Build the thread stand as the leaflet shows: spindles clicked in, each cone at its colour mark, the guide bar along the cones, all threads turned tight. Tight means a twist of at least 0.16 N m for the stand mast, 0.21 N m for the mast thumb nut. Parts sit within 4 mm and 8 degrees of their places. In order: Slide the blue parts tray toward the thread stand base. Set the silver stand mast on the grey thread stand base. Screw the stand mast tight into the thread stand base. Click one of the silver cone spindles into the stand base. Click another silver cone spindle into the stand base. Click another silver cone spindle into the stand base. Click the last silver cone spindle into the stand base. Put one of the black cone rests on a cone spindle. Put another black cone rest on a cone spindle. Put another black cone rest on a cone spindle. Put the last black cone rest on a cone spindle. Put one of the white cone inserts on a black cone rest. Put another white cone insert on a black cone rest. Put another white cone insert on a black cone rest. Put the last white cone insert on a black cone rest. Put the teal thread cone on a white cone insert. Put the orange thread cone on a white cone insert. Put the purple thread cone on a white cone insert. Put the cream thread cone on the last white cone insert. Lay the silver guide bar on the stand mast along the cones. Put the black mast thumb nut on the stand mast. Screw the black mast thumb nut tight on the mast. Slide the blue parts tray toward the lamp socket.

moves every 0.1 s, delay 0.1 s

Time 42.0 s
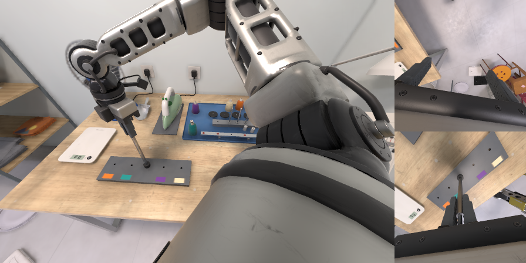C545 R449575324500600500577500436011e516497340 L374533217500600500436500423110e413485157 E449545

R500500501500532500500
hold
hold
R500500501500500500500
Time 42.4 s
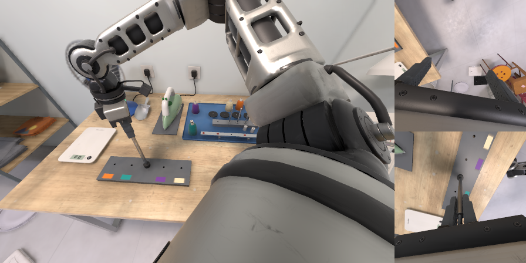C545 R449575324500600500547500412011e515494338 L374533217500600500436500423110e413485157 E449545

hold
R500500501500500500513
hold
hold
hold
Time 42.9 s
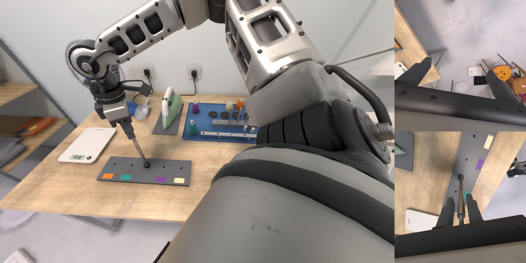C545 R449575324500600500546500411024e515494338 L374533217500600500436500423110e413485157 E449545

R500500500500495500500
R500500500500476500500
R500500500500456500500
R500500500500447500500
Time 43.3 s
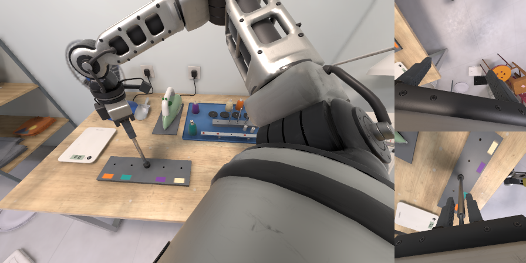C545 R449575324500600500567500426024e515495338 L374533217500600500436500423110e413485157 E449545

R500500500500446500500
R501501500500446500500e501508504
R500500500500445500500
R500500499500445500500
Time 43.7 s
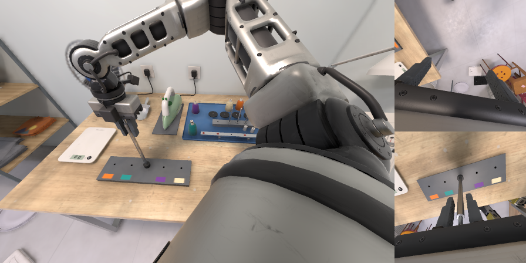C545 R449575324500600500600500499024e516500341 L374533217500600500436500423110e413485157 E449545

R500500500500446500500
R500500500500446500500
R500500500500445500500e500505502
R500500500500445500500
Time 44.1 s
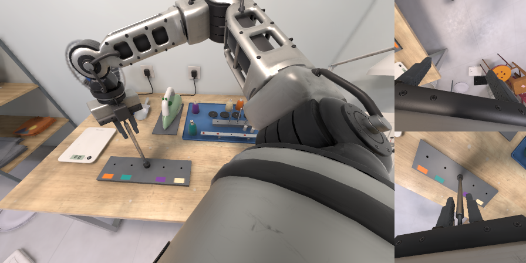C545 R449575324500600500568500573024e517504343 L374533217500600500436500423110e413485157 E449545

R500500500500446500500
R500501500500446500500
R500500500500445500500e501505502
R500500500500445500500
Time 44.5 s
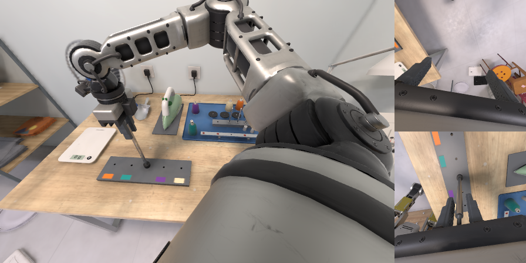C545 R449576324500600500492500600024e517507344 L374533217500600500436500423110e413485157 E449545

R500500500500445500500
R500500500500446500500
R500500500500446500500e500504501
R500500500500445500500
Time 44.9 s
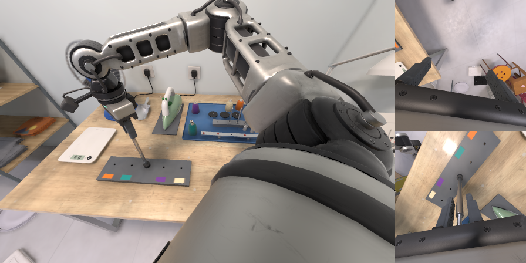C545 R449575324500600500421500561024e518510345 L374533217500600500436500423110e413485157 E449545

R500500500500445500500
R500500500500446500500
R500500500500446500500e500504501
R500501500500445499500
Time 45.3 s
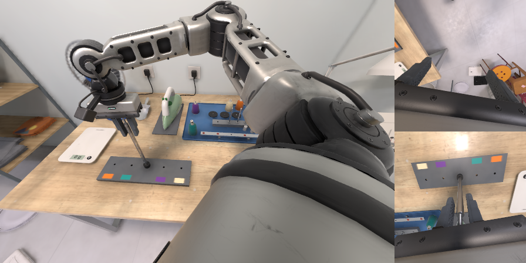C545 R449575324500600500401500483024e518512345 L374533217500600500436500423110e413485157 E449545

R500500500500445499500
R500500500500445500500e501503501
R500500500500446500500
R500500500500446500500
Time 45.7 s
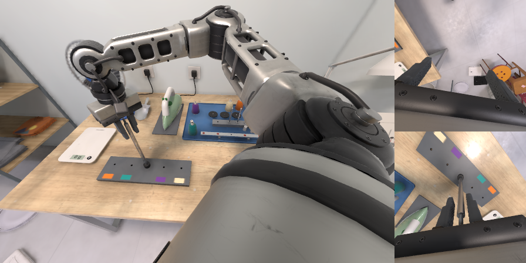C545 R449576324500600500447500415024e518514346 L374533217500600500436500423110e413485157 E449545

R500500500500449500500
R500500500500468500500e500500500
R500500500500489500500
hold
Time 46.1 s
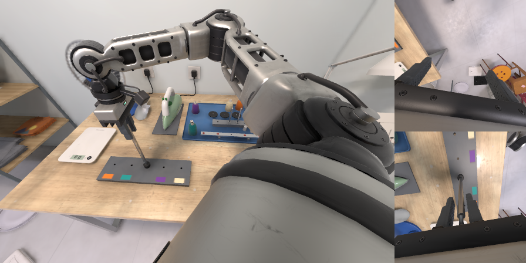C545 R449576324500600500503500400024e518515346 L374533217500600500436500423110e413485157 E449545

R500500500500500500476
hold
hold
hold
hold
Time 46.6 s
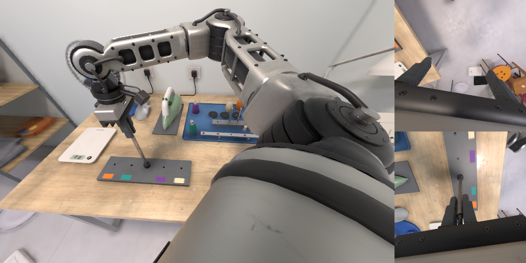C545 R449576324500600500504500400011e518515346 L374533217500600500436500423110e413485157 E449545

hold
R500500501500524500500
R500500501500547500500
R500500501500554500500e500495499
R500500501500555500500
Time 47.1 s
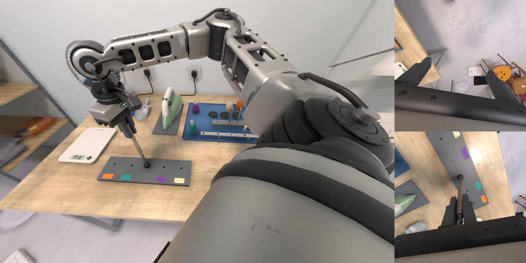C545 R449576324500600500460500408011e518515346 L374533217500600500436500423110e413485157 E449545

R500500501500556500500
R500500501500556500500e499493498
R500500501500555500500
R500500501500555500500
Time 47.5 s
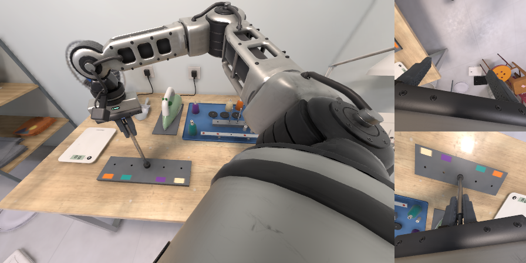C545 R449576324500600500405500467011e518513346 L374533217500600500436500423110e413485157 E449545

R500500501500556500500
R500500501500556500500
R500500501500556500500e500493498
R500500501500556500500
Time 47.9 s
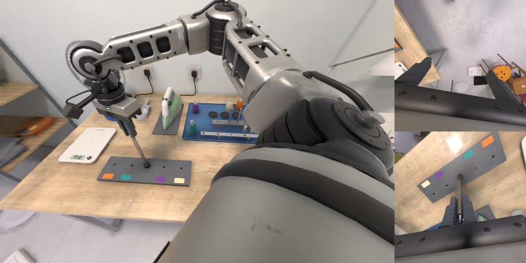C545 R449576324500600500412500548011e518511345 L374533217500600500436500423110e413485157 E449545

R500500501500555500500
R500500501500555500500e500493498
R500500501500555500500
R500500501500555500500
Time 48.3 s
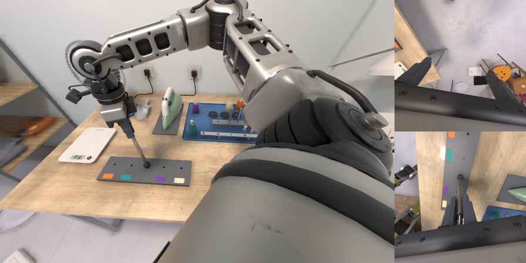C545 R449576324500600500477500597011e517508344 L374533217500600500436500423110e413485157 E449545

R500500501500555500500e499492497
R500500501500555500500
R500500501500555500500
R500500501500555500500
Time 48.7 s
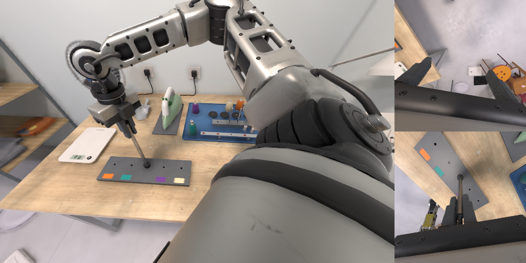C545 R449576324500600500556500583011e517505343 L374533217500600500436500423110e413485157 E449545

R500500501500555500500e498491496
R500500501500555500500
R500500501500555500500
R500500501500555500500
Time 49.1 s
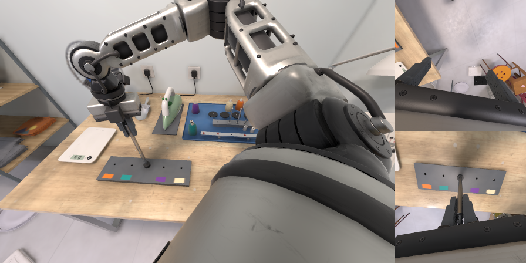C545 R449576324500600500600500504011e516501342 L374533217500600500436500423110e413485157 E449545

R500500501500555500500e497489494
R500500501500555500500
R500500501500555500500
R500500501500551500500
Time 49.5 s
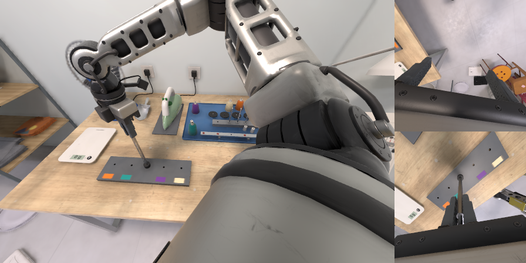C545 R449576324500600500577500436011e516498340 L374533217500600500436500423110e413485157 E449545

R500500501500532500500
R500500501500512500500
hold
hold
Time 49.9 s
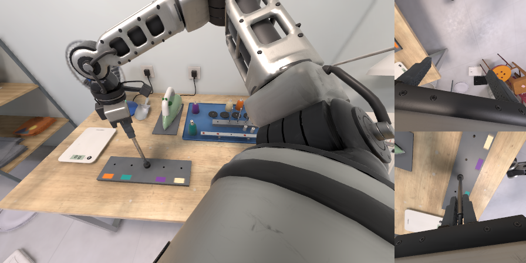C545 R449576324500600500547500412011e515495339 L374533217500600500436500423110e413485157 E449545

R500500501500500500513
hold
hold
hold
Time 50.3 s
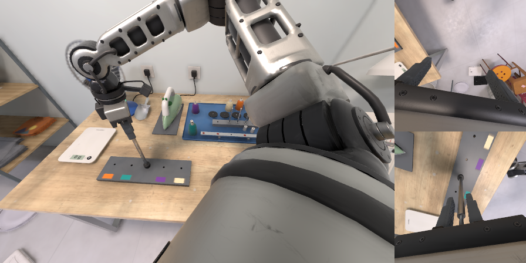C545 R449576324500600500546500411024e515495338 L374533217500600500436500423110e413485157 E449545

R500500499500496500500
R500500500500476500500
R500500500500456500500
R500500500500447500500e501507504
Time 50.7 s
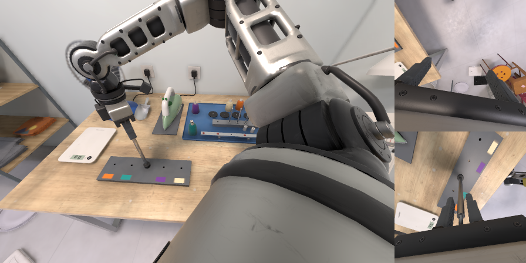C545 R449576324500600500567500426024e516496339 L374533217500600500436500423110e413485157 E449545

R500501500500446500500
R500500500500446500500
R500500500500445500500
R500500500500445500500
